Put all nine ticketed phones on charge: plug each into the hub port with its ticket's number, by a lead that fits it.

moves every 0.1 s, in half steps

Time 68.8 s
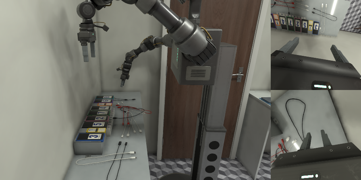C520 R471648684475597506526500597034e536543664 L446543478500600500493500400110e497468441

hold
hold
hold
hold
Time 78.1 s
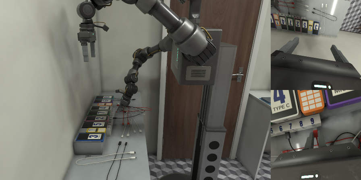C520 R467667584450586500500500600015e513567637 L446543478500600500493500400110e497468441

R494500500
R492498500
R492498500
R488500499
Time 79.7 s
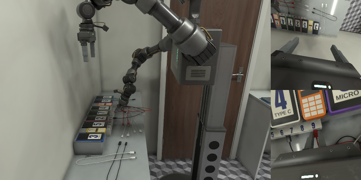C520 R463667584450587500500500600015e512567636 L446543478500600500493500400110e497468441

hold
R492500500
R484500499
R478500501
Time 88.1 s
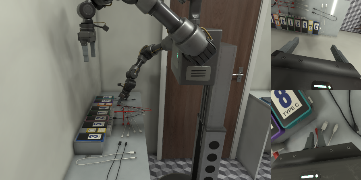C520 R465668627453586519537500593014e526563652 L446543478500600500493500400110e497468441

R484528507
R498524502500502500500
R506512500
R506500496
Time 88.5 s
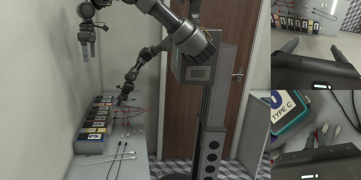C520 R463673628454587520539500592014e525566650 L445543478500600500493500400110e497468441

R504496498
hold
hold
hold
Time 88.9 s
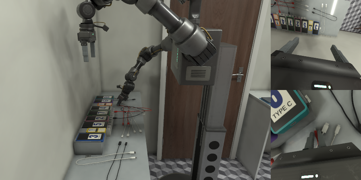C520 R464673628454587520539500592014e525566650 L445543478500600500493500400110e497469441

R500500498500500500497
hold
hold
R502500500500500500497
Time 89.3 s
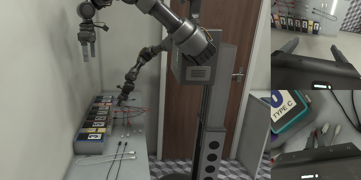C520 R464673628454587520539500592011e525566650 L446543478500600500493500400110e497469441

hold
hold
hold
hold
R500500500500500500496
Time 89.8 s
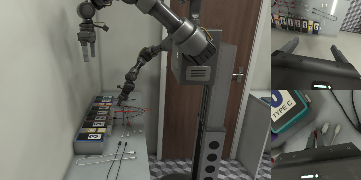C520 R464673628454587520539500592009e525566650 L446543478500600500493500400110e497468441

hold
R500502500
R500506500500500500509
R500508500
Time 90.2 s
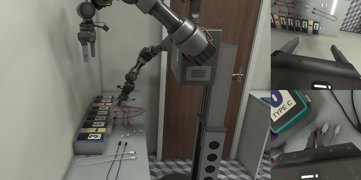C520 R464673628454586520539500592009e525566650 L446543478500600500493500400110e497468441

R500510500
R500510500e492500494
hold
R498504502
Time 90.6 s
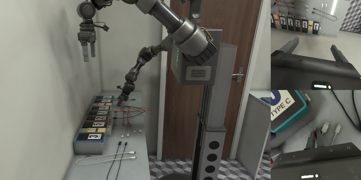C520 R464673627454586520539500592009e525566649 L446543478500600500493500400110e497468441

R498502502
hold
hold
R498500502500500500490
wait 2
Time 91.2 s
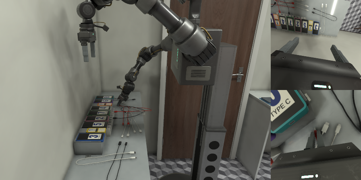C520 R464674628454587520539500592008e524566649 L446543478500600500493500400110e497468441

hold
hold
hold
R500474498500498500500
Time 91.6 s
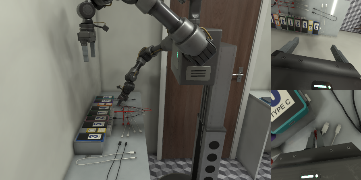C520 R464673628454587520539500592008e524566649 L446543478500600500493500400110e497468441

R500444498500496500500
R500418498500490500500
R502406492500484500500
R510414464500480500500
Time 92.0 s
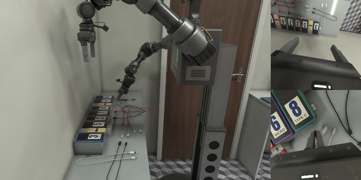C520 R464656626452586516531500595008e528557656 L446543478500600500493500400110e497468441

R517432433500478500500
R524464409500478500500e478488489
R527490397500480500500
R527504391500480500500
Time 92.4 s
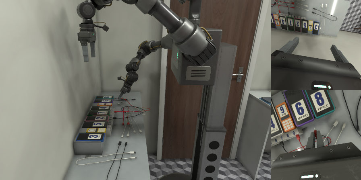C520 R469649607450586508516500599008e525553655 L446543478500600500493500400110e497468441

R527508393500480498500
R517512401500480498500
R500514418500482500500
R474516451500486500500
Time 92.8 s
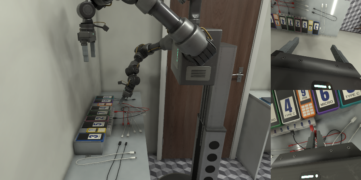C520 R471652588450587501502499600008e516559645 L446543478500600500493500400110e497468441

R455514482498492500500e479500477
R456508498
R468502501
R484500501
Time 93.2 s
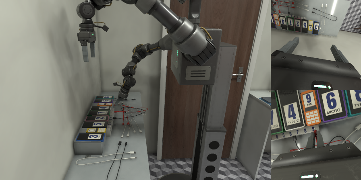C520 R463654587450587500500500600008e513559642 L445543478500600500493500400110e497468441

hold
hold
hold
R496500500
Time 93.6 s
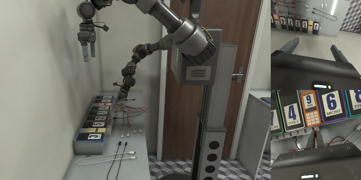C520 R463653587450587500500500600008e512559642 L446543478500600500493500400110e497468441

R494500500
R492500500
R490500500
R488500499
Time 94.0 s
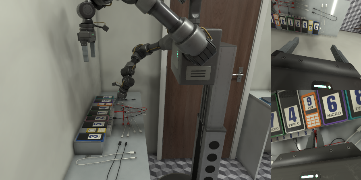C520 R461654587450587500500500600008e512559641 L446543478500600500493500400110e497468441

R488500499
R484500499
R480500499
R476500501
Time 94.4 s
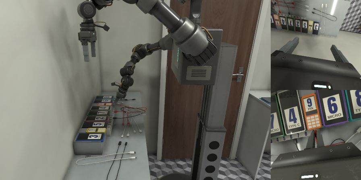C520 R460653587451587500500500600008e511559640 L446543478500600500493500400110e497468441

R474500501
R474500499
R482500499
R490500500
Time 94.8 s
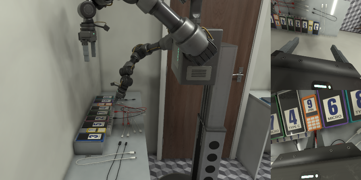C520 R459653587451587500500500600008e510559640 L446543478500600500493500400110e497468441

R498500500
R500500500
hold
hold
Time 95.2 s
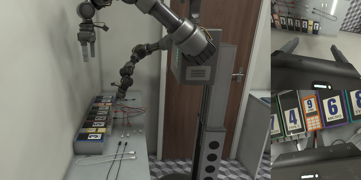C520 R459654587450587500500500600008e511559640 L445543478500600500493500400110e497468441

hold
R500498500500500500517
hold
R500500500
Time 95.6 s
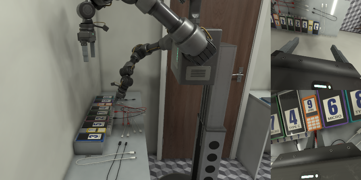C520 R458653587450587500500500600016e511559640 L445543478500600500493500400110e497468441

hold
hold
hold
R506488500
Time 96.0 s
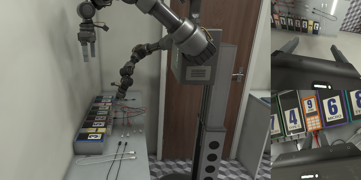C520 R459653587450587500500500600025e511559640 L446543478500600500493500400110e497468441

R516466501500502500500
R525450513500510502500
R534448536500522500500
R533462566500530500500e519472527
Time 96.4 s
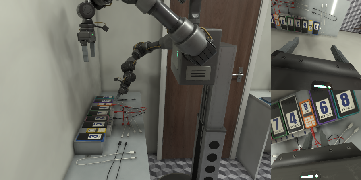C520 R464644592450587505510500599025e513555644 L446543478500600500493500400110e497468441

R522482589502534500500e526476537
R517500605502534500500e540486542
R513504609500534500500e548488546
R513510607500534498500e546494540
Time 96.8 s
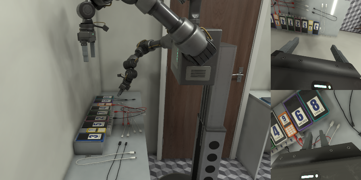C520 R468643613453586517534500594025e521551653 L445543478500600500493500400110e497468441

R513518603500534498500e539496530
R512536587500536500500
R509558556502534500500
R507570530502530500500
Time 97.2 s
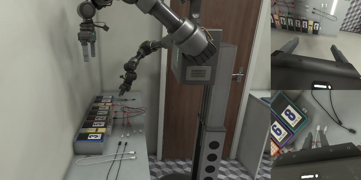C520 R471653629459587529557500582025e526553656 L446543478500600500493500400110e497468441

R502566510500524500500
R502556502500518500500
R502542500500514500500
R502526500
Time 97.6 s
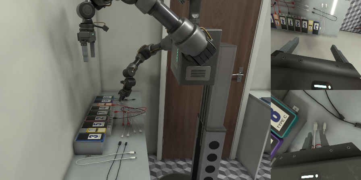C520 R471663630463587534567500574025e523561651 L445543478500600500493500400110e497468441

R500510500
R502504498500500500500
hold
hold
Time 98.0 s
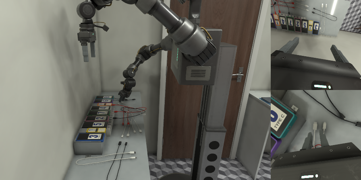C520 R471664630463587534567500574025e523563650 L445543478500600500493500400110e497468441

hold
R500498500
hold
hold
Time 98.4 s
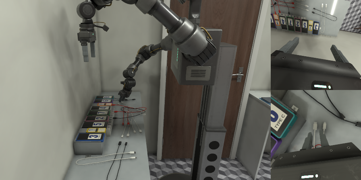C520 R471664630463587534567500574025e523562650 L446543478500600500493500400110e497468441

hold
hold
R487514511500508500500
R475530521500516500500
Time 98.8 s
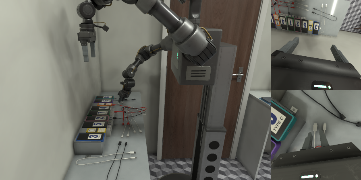C520 R469666632464587535570500572025e523563649 L446543478500600500493500400110e497468441

R471536523500518500500
R477532517500514500500
R487526511500508500500
R496520504500504500500
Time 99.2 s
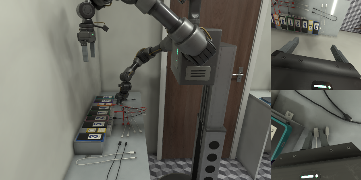C520 R465673635468587538576500565025e520568644 L445543478500600500493500400110e497468441

R500510502
hold
hold
hold
R500500500500500500475
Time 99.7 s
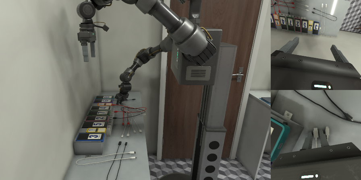C520 R465673635468587538576500565025e519569643 L446543478500600500493500400110e497468441

hold
hold
hold
hold
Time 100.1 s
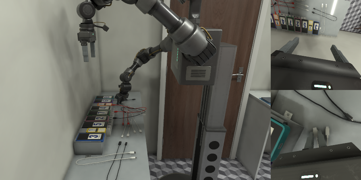C520 R465673635468587538576500565015e519569643 L446543478500600500493500400110e497468441

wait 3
R500502500
hold
hold
R500474500500496500500e499478512
R500444500500492500500e503460526
R498414500500486500500e510444539
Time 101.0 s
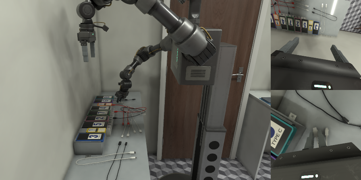C520 R465666635466587537573500568015e520565646 L445543478500600500493500400110e497468441

R500400496500480500500e518438543
R505396480500474500500e518436539
R512406458498470498500
R521440427496470496500
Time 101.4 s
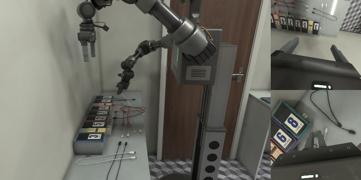C520 R467646629460587529559500581015e523552654 L446543478500600500493500400110e497468441

R530472403496472494500
R535492389496472492500
R535500389496474492500
R537502390496474492500e450512452
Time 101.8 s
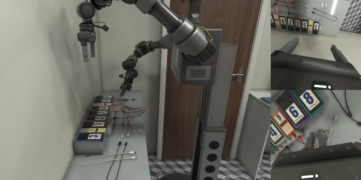C520 R474644606460590518542500591015e518553649 L445543478500600500493500400110e497468441

R537502392498474494500
R537508392498474494500
R533518393498474494500
R516544409498472496500
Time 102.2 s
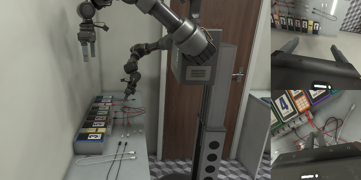C520 R481646584461591509523500597015e507557636 L446543478500600500493500400110e497468441

R499570426500472500500e496554464
R478582453500474508500e517552489
R459576478499476514500e526540507
R450560500499480516500
